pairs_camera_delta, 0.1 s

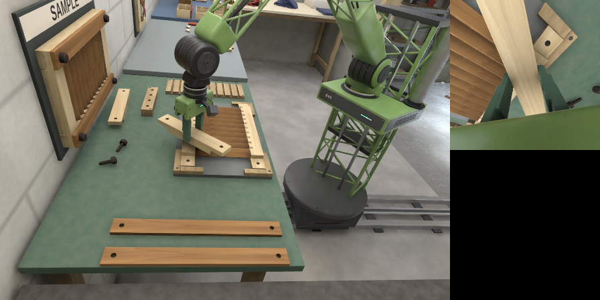R -98 -42 857, -11 79 60, -57 44 -69, 43. Base. Camera 564, 11 -79 -60

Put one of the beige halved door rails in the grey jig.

position x=+36 y=+14 z=-15 rotation rx=+1.7 ry=-10.8 rz=-8.8 grip=-10
